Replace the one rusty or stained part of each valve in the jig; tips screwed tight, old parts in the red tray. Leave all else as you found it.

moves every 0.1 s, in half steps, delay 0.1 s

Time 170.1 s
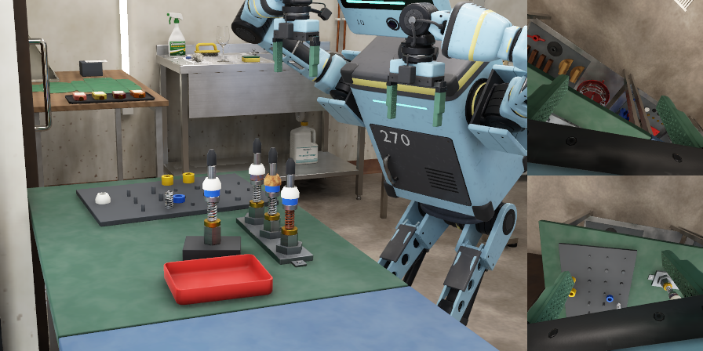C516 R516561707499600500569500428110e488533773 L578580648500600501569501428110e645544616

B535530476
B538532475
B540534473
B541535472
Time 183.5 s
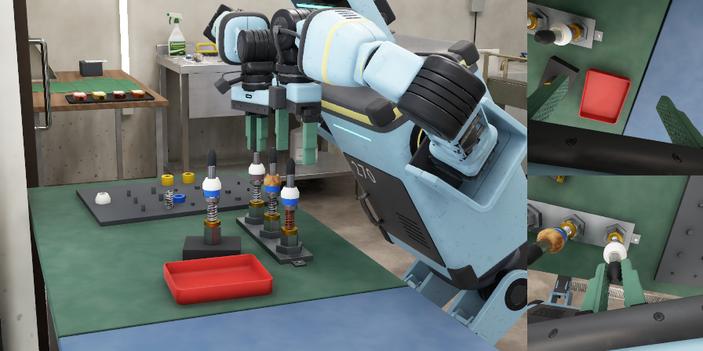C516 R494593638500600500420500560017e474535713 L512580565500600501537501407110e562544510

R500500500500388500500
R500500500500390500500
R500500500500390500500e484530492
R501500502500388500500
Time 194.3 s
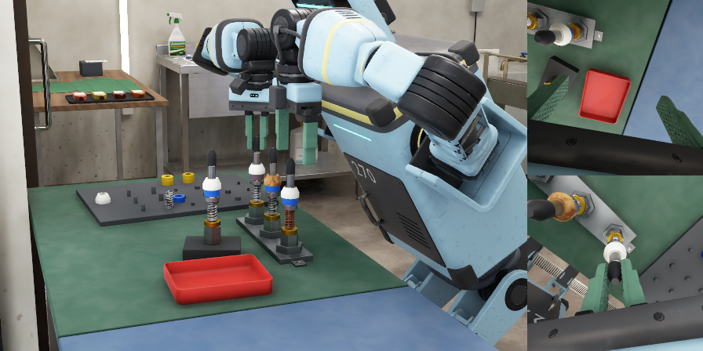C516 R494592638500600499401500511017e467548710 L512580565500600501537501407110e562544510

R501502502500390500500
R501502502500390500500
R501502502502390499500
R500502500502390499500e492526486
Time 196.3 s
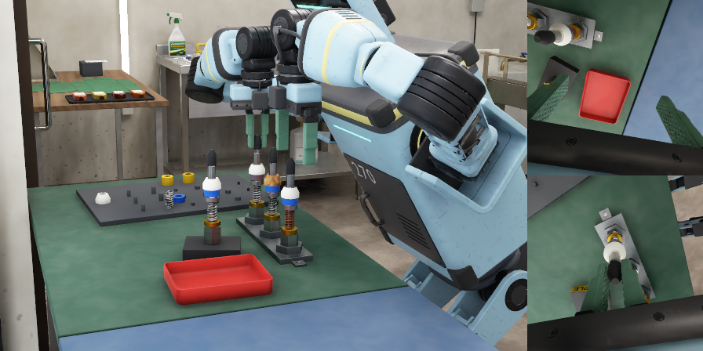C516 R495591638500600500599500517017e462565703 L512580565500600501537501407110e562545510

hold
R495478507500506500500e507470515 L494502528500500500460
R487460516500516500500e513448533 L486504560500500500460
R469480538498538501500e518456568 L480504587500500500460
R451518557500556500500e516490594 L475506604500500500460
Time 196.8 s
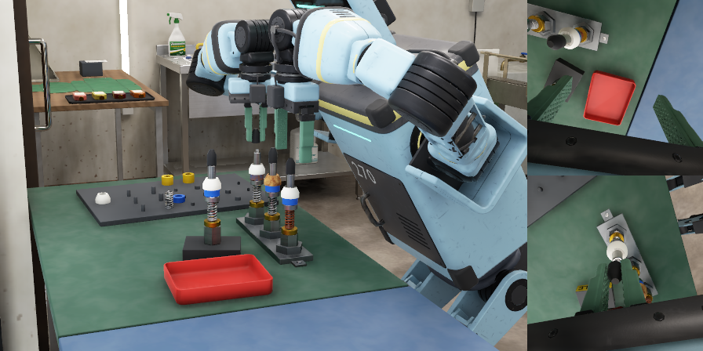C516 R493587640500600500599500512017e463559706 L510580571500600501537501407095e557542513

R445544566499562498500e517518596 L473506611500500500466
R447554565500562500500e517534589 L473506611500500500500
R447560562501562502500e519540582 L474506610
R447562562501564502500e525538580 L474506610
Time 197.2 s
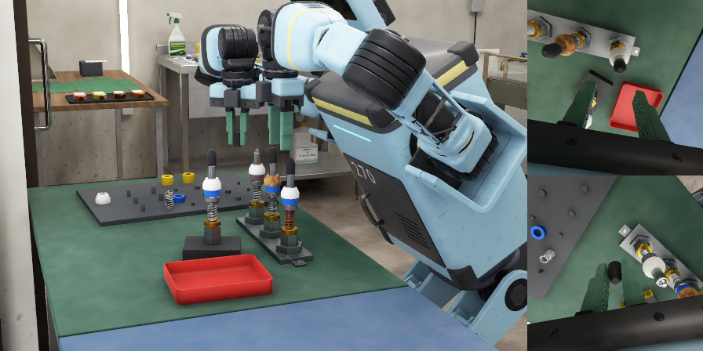C516 R482594653500600500595500468017e467561726 L504581594500600500537500407046e541536528

R447564565500564500500e531538578 L474508610
R445564566500564500500e534536572 L473506611500502500500
R446562563500562500500 L473504608e440512596
R449564561501560502500 L475508604e445522592
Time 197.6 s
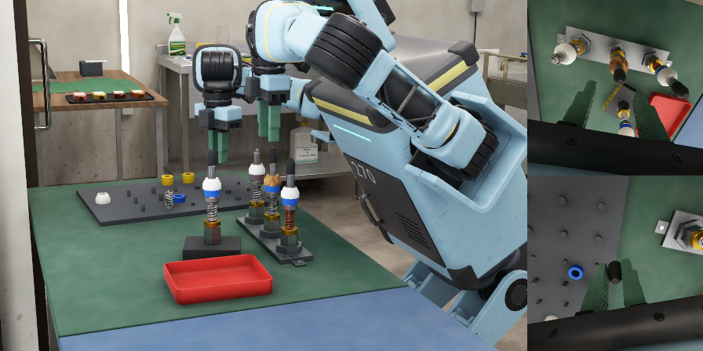C516 R470608666500600500568500427017e473569742 L498582618500600500536499407046e529531549

R460568547501548502500 L481508582
R473572534501532502500 L488504558
R487566516500516500500 L494502528
R495556504 L496500508
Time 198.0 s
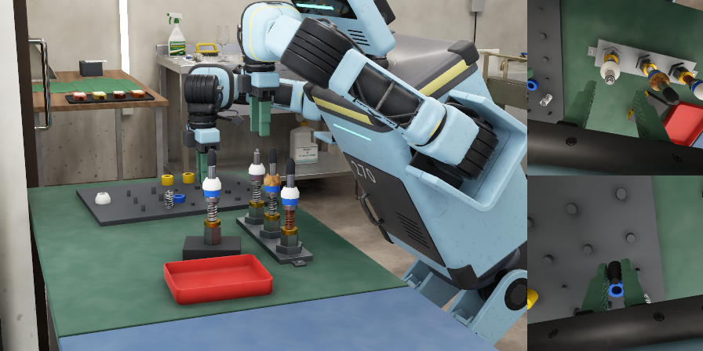C516 R461623677500600500538500407017e480576752 L494584637500600499536499407046e520534566

R500540500
R502524499
R500508500
hold
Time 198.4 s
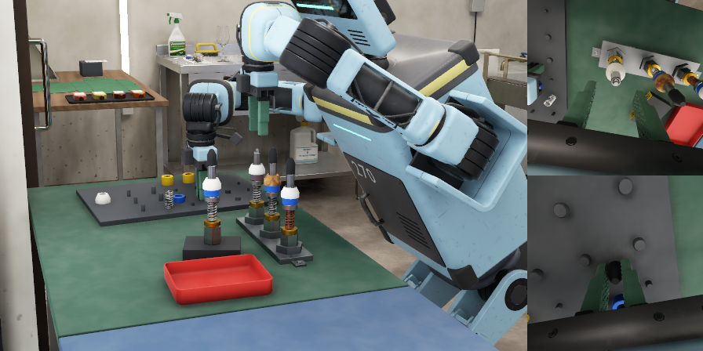C516 R461632677500600500536500407017e480579753 L493584638500600500536500407046e520535567

hold
hold
hold
R500500500 L500500500
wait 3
R500500500500500500516 L499522498
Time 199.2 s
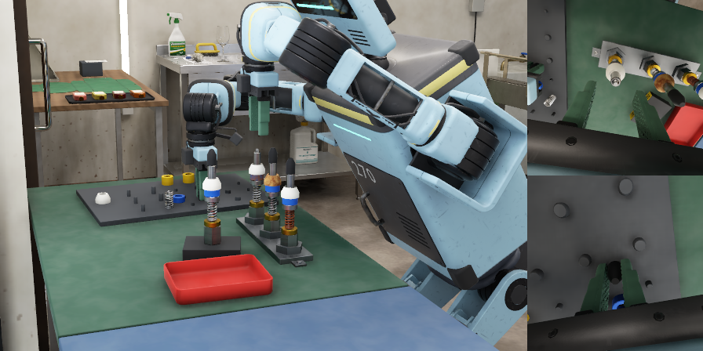C516 R461632677500600500536500407017e480579753 L493584638500600500536500407046e520535567

R500498500 L496546498
R500484500 L496560498
R497464500 L496566498
R486450496 L499562498
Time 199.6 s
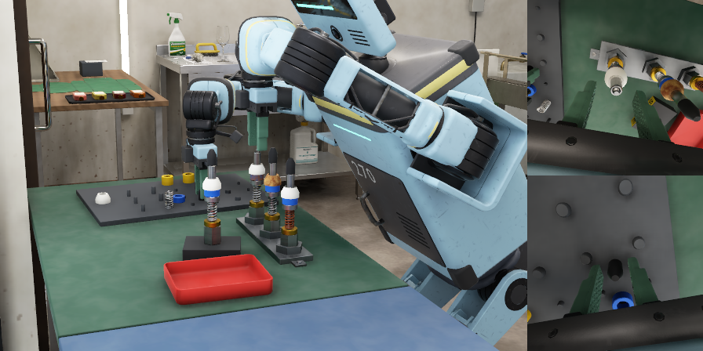C516 R461629678500600500536500407033e480579753 L493594637500600499536499407046e518538566

R473448491500496500509 L499554498e492518496
R454472488500494500500 L499540498
R440498486501494502500 L500526500
R450512489500494500500 L500514500
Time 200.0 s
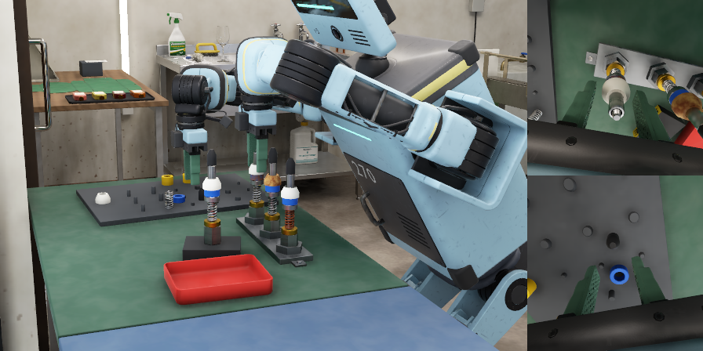C516 R453621676500600500538500408042e478576750 L493605637500600499536499407046e515543565

R468514492500496500500 L500504500
R486508496
R496502498
hold
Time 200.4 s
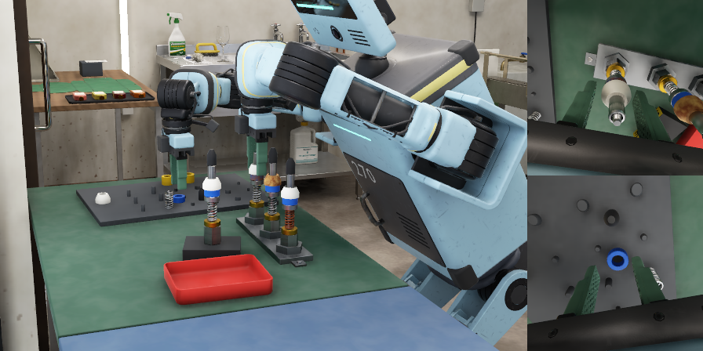C516 R447623674500600500541500409042e475577746 L493606637500600499536499407046e515544565

L500500500502500499460
L500500500502500499460
L500500500500500500460
L500500500500500500490
L500500500500500500490
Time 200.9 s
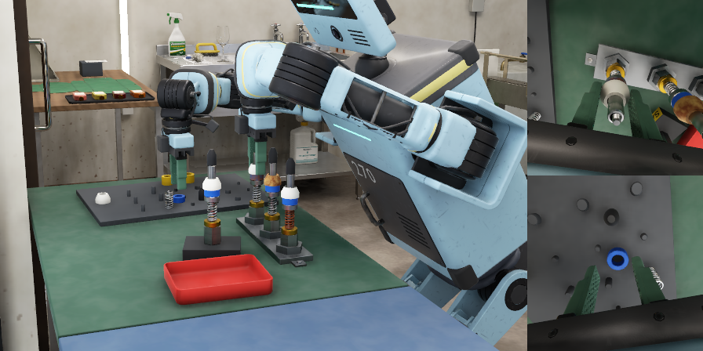C516 R447623674500600500540500409042e475577746 L493606637500600500536500407033e515544565

L500500500500500500490
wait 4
R500520497 L500472500
R498538494 L500442500
R499540496 L499418498
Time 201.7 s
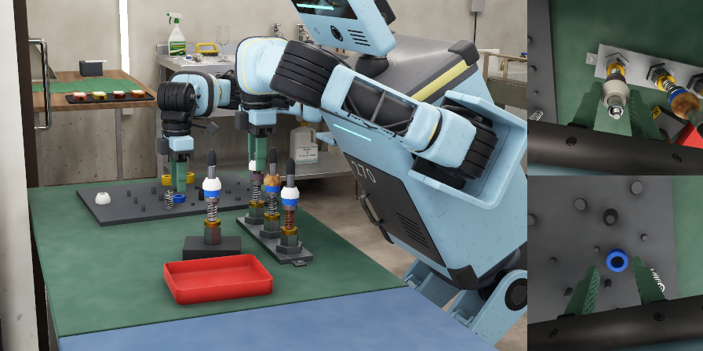C516 R447626673500600500540500409042e475578746 L493601637500600500536500407033e515543565

R499530498e500504500 L501408494e521458504
R501518502 L509420475
R500504500500500500460 L517444454
L522472431
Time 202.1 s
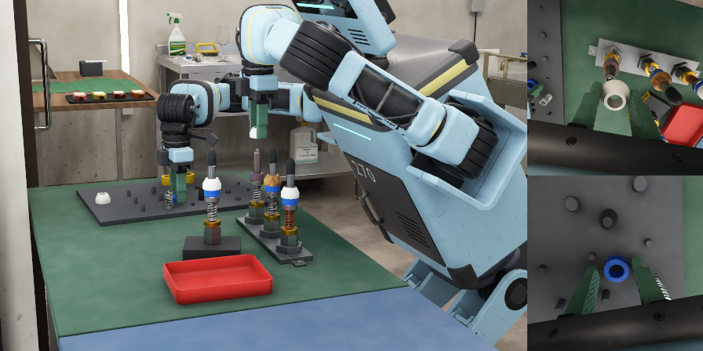C516 R447632673500600500540500409041e475579746 L494584634500600500536500407033e520535563

L525490419
L531498407498500501500e540502412
L535498399e551504406
L535498396e555512408
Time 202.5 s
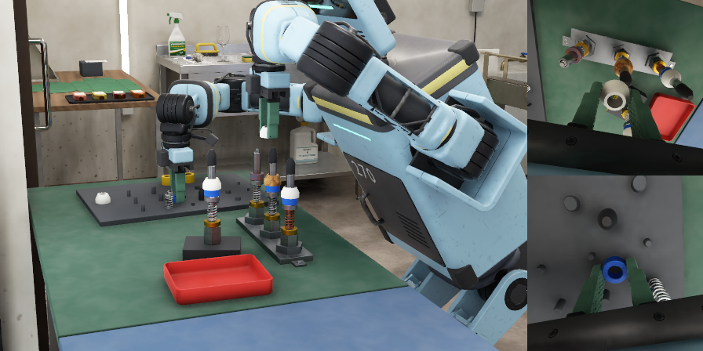C516 R447632673500600500540500409028e475579745 L500581615499600500536500407033e527535547

L534500394e559518410
L534500394
L535502396
L535516399
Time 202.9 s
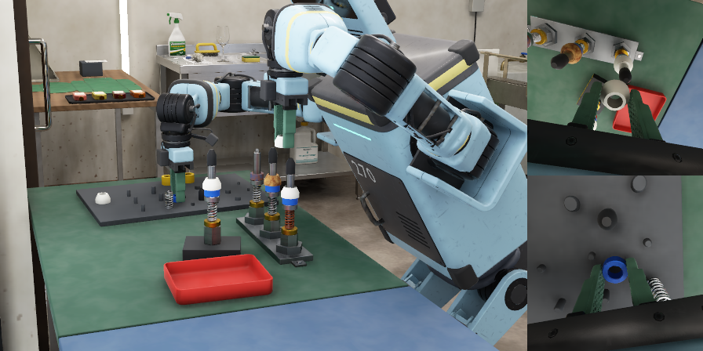C516 R447631673500600500540500409028e475579745 L508581592499600500536501407033e540539527

L531532404
L527556418e564548442
L522576431e558550451
L518590442e549558459
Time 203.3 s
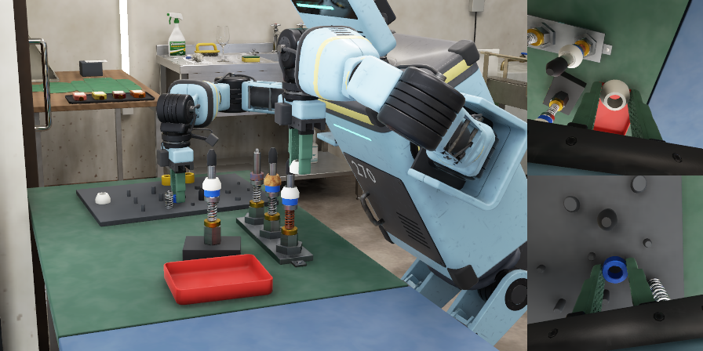C516 R447632673500600500540500409028e475579745 L515591573500600500536500407033e555548511

L516596452e544558465
L513600462e536554474
L509602470
L505598481
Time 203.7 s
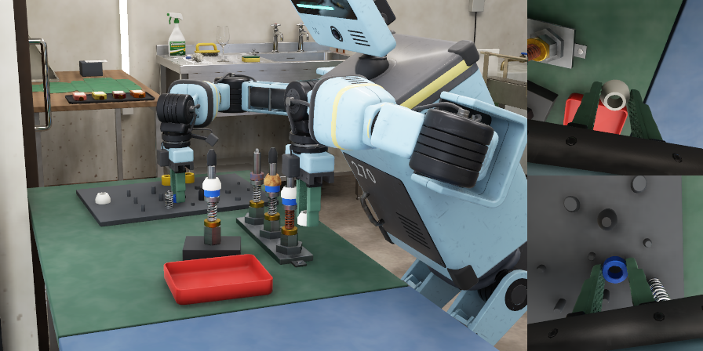C516 R447631673500600500540500409028e475580745 L519612563500600500536500407033e565561503

L503590488
L502578493
L500564497
L498542501
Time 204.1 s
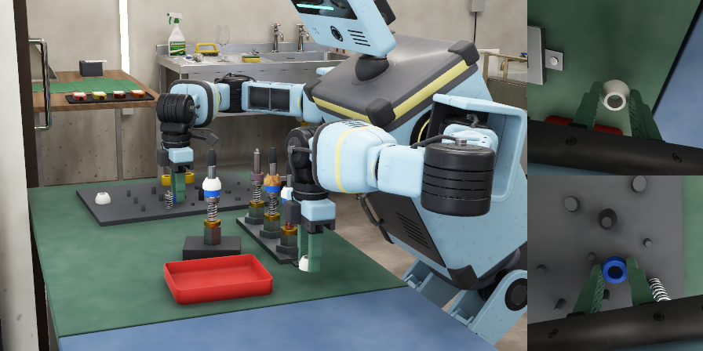C516 R447631673500600500540500409028e475579745 L520631560500600500536500407033e567571501

L498524501e500504497
L500510500
L500502500
hold
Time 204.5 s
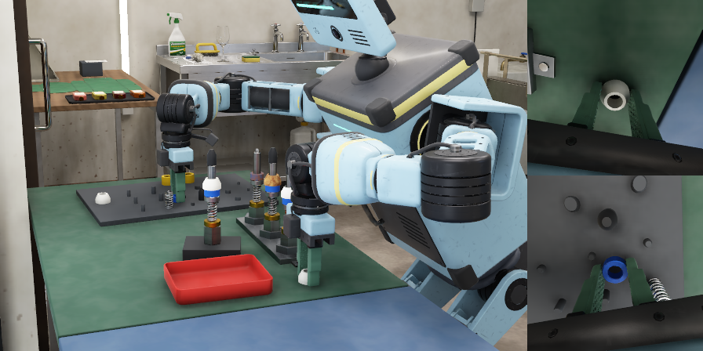C516 R447632673500600500540500409028e475579745 L519636560500600500536500407033e567574501

hold
L500500500500500500512
hold
hold
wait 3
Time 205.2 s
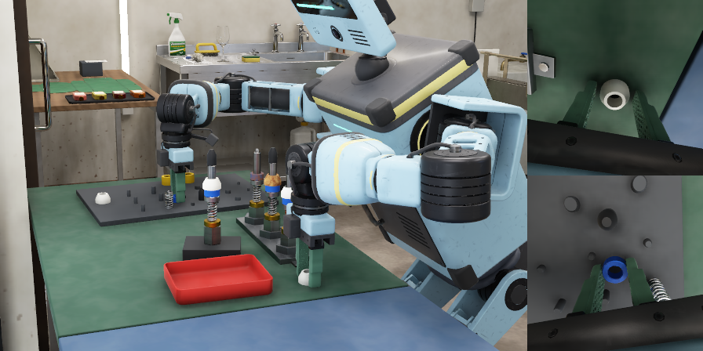C516 R447632673500600500540500409028e475579745 L519636560500600500536500407045e567574501

L500484500
L500458500
L500434503500500500495
L498416507
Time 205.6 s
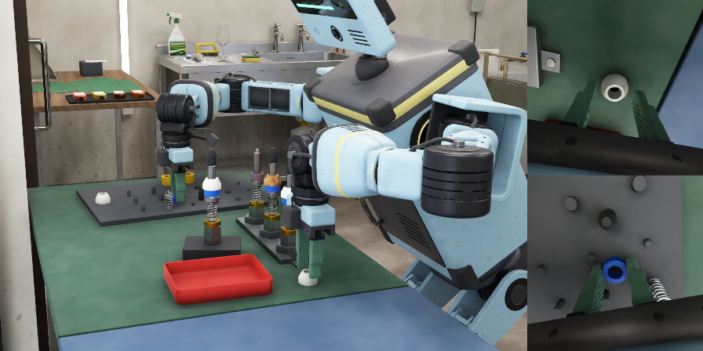C516 R447632673500600500540500409028e475579745 L519630560500600500536500407045e567572501

L496406514e489454509
L495398519e484442515
L493396526
L490396536
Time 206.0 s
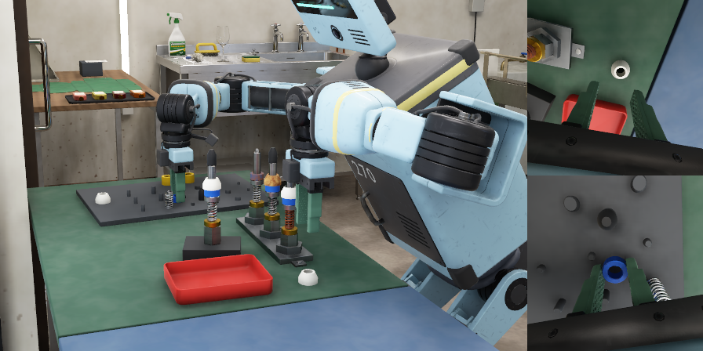C516 R447632673500600500540500409028e475579745 L518609564500600500536500407040e565562503

L485400545
L481406553
L477422567
L472444584e436444561
